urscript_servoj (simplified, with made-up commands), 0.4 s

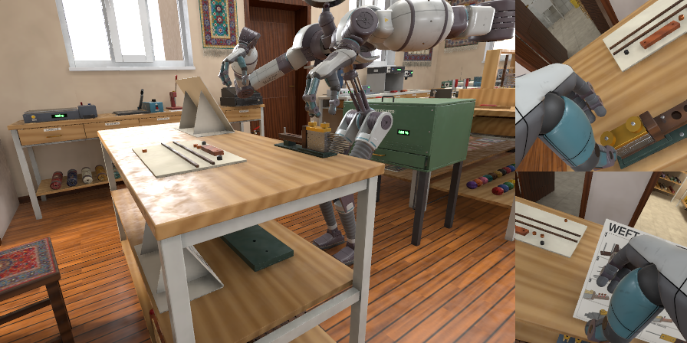R joints 80 45 -41 136 -127 97 -109, 592 -87 1056, -2 26 -96, 100 3 -1, 56, tips 21 20 153, 30 96 154, 6 96 154. L joints -39 79 63 120 65 -57 33, 571 563 957, -1 1 -100, -99 -12 0, 50, tips 21 -23 153, 30 -93 155, 6 -93 155. Torso joints 428. Camera 1109 1272 1034, -39 -88 -29, -91 42 -4
right: servoj([1.3993, 0.7772, -0.7100, 2.3801, -2.2224, 1.6999, -1.9097])
right: rq_move(135)
right: set_thumb([0.021, 0.020, 0.153])
right: set_index([0.030, 0.096, 0.154])
right: set_middle([0.006, 0.096, 0.154])
left: servoj([-0.6729, 1.3832, 1.1039, 2.0927, 1.1362, -0.9954, 0.5723])
left: rq_move(148)
left: set_thumb([0.021, -0.023, 0.153])
left: set_index([0.030, -0.093, 0.155])
left: set_middle([0.006, -0.093, 0.155])
set_torso([0.428])

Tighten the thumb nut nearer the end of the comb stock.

right: servoj([1.3908, 0.5601, -0.8430, 2.3210, -2.3947, 1.6773, -1.7964])
right: set_thumb([0.021, 0.019, 0.153])
left: servoj([-0.6682, 1.3747, 1.1141, 2.0783, 1.1603, -1.0028, 0.5455])
left: rq_move(147)
left: set_thumb([0.022, -0.022, 0.153])
